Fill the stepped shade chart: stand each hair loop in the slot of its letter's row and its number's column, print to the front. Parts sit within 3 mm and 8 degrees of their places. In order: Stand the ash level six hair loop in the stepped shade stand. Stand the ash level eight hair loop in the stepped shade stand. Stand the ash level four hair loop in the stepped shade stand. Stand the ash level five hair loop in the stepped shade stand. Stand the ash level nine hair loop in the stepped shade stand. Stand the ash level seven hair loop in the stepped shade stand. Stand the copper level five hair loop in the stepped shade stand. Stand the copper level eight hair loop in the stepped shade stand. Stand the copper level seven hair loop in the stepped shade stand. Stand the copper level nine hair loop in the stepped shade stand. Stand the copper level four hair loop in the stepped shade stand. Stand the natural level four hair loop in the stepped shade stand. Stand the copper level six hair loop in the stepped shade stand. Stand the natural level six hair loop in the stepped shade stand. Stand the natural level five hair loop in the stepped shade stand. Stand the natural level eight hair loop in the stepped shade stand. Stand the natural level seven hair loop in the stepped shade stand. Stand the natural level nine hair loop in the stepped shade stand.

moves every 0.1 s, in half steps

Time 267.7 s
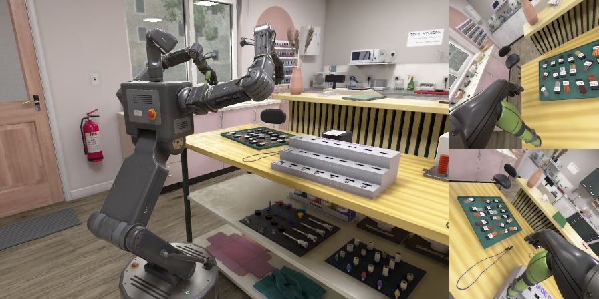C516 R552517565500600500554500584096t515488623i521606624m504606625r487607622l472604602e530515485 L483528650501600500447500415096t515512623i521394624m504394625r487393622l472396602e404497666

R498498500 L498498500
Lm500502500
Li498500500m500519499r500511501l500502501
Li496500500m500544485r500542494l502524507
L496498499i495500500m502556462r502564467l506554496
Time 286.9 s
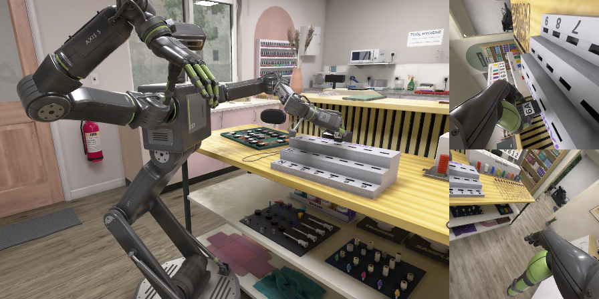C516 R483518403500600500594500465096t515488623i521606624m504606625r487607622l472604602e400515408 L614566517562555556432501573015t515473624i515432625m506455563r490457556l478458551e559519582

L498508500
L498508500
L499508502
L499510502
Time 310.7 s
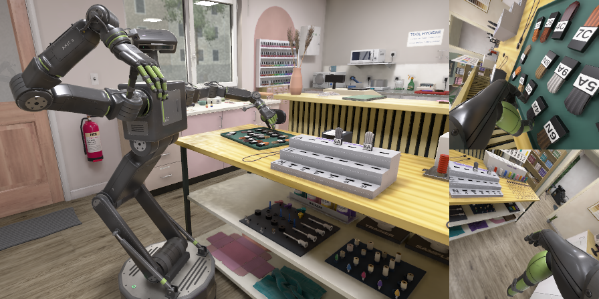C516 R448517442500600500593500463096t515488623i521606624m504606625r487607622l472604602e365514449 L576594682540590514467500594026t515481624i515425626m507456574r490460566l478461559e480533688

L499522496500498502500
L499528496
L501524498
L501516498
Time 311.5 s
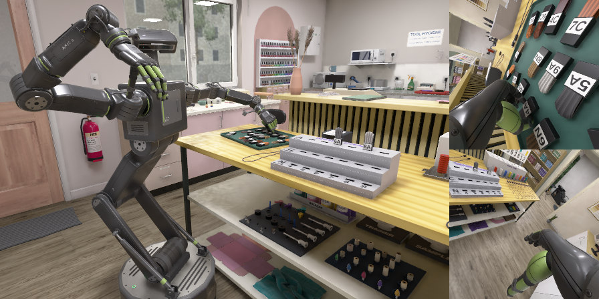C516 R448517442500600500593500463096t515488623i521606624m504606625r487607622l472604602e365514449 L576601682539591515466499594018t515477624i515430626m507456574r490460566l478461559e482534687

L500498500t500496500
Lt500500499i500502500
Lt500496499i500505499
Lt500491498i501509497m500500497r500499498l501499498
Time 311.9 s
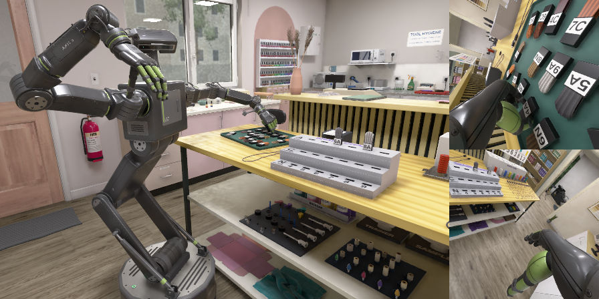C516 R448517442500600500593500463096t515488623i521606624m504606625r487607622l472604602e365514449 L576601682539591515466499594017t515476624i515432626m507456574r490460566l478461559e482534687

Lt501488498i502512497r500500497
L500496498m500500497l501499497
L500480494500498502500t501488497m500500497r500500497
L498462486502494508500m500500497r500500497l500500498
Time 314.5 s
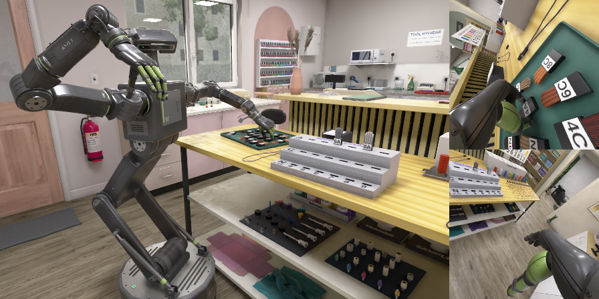C516 R448517442500600500593500463096t515488623i521606624m504606625r487607622l472604602e365514449 L566601643532591527431503573015t515474624i515433626m507455563r490457556l478458551e478532689

hold
hold
L502500500
hold
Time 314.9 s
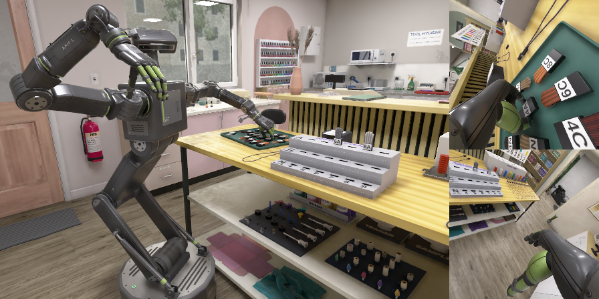C516 R448517442500600500593500463096t515488623i521606624m504606625r487607622l472604602e365514449 L566601643532591527431502573015t515475624i515434626m507455563r490457556l478458551e477532689

hold
Lt501492499i501509498
Lt500497499i500503499
Lt500501500i500499500
Lt500503500i500497500
Lt500505500i500495500
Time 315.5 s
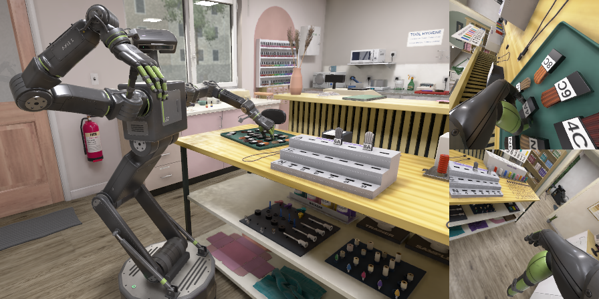C516 R448517442500600500593500463096t515488623i521606624m504606625r487607622l472604602e365514449 L566601643532591527431502573018t515476624i515432626m507455563r490457556l478458551e477532689

Lt500509500i500490500m500501505r500502504l501502503
Li500493500m500501506l500501503
Lt500504500m500500506r500502507l501502505
Lm499500506r500500504l500501503
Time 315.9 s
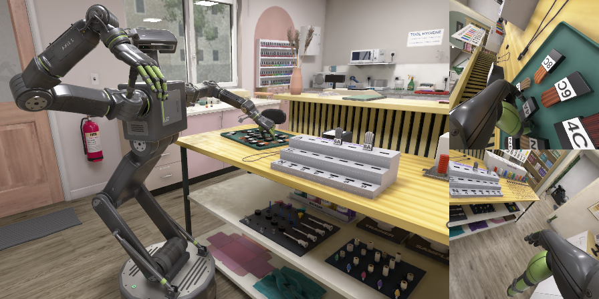C516 R448517442500600500593500463096t515488623i521606624m504606625r487607622l472604602e365514449 L566601643532591527431502573030t514484624i515423626m507456568r490459560l478460554e477532689

Lt500498500m499500505r500500503l500500502
L500498500m500501504r500500502l500500502
L500490500m500500502r500500502
L502482500499500502500r500500502
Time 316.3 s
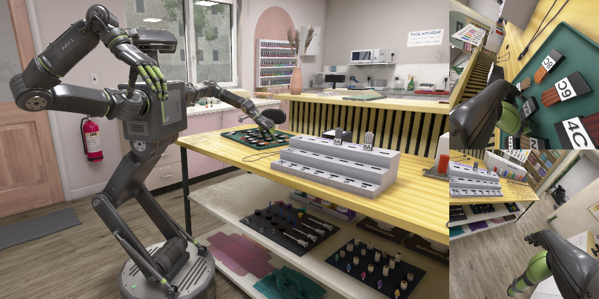C516 R448517442500600500593500463096t515488623i521606624m504606625r487607622l472604602e365514449 L566601643532591527431502573028t515483624i515423626m506457573r490459563l478460557e477532689

L502484501489500513500r500500502l501500502
L503490505479500522500
L505494505476500527500r500501501
L505494505476500529500r500501501l500501501
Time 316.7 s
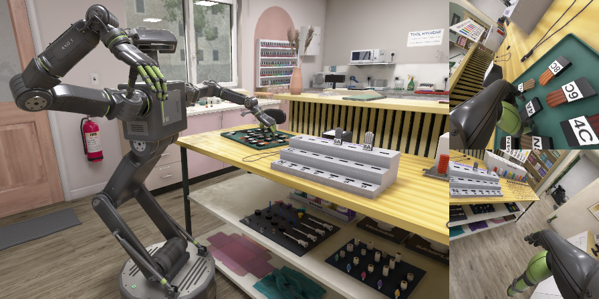C516 R448517442500600500593500463096t515488623i521606624m504606625r487607622l472604602e365514449 L566598643518597515431502572028t515483624i515423626m506456574r490459566l479460559e478532689

L505494505474500527500
L505494503474500527500
L505494503474500527500
L505496503474500527500
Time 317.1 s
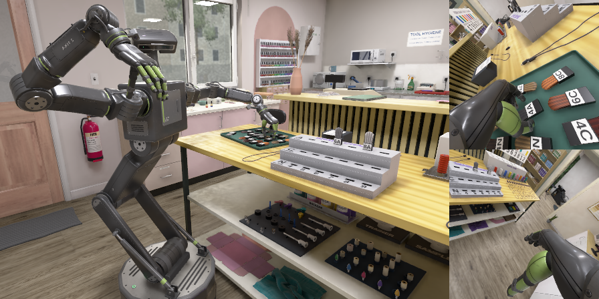C516 R448517442500600500593500463096t515488623i521606624m504606625r487607622l472604602e365514449 L567597644498600495431502572028t515483624i515423626m506456574r490460566l478461560e483534687

L505496505475500529500
L503496505476500529500
L503496505476500527500
L503498505476500527500
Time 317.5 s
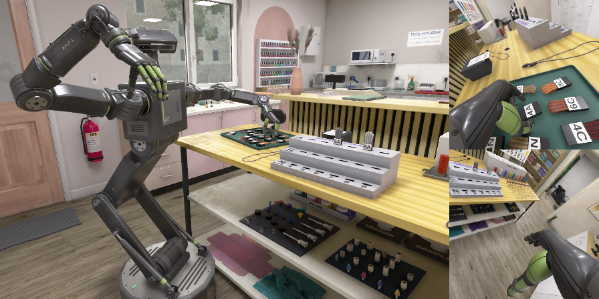C516 R448517442500600500593500463096t515488623i521606624m504606625r487607622l472604602e365514449 L567596644477594476430501572028t515483624i515423626m506456574r490460566l478461560e490538683

L505498503476500529500
L505498503478500526500
L502498501486500516500
hold
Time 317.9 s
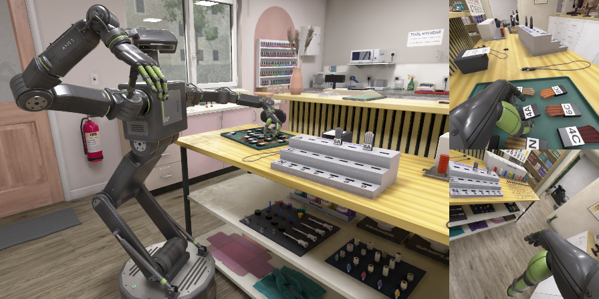C516 R448517442500600500593500463096t515488623i521606624m504606625r487607622l472604602e365514449 L567596644461584462430500572028t515483624i515423626m506456574r490460566l478461560e498542677

hold
hold
hold
L502504500
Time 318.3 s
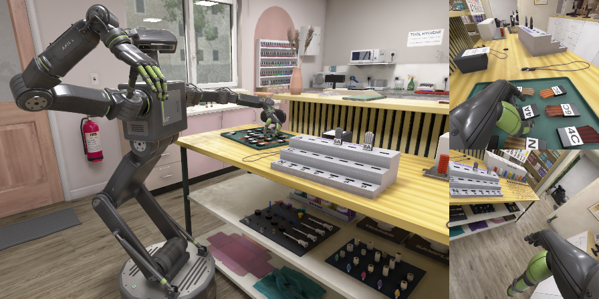C516 R448517442500600500593500463096t515488623i521606624m504606625r487607622l472604602e365514449 L567596644461584462430500572028t515483624i515423626m506456574r490460566l478461560e498542677

L503510497500502500500
L501516498
L500520500
L500518500
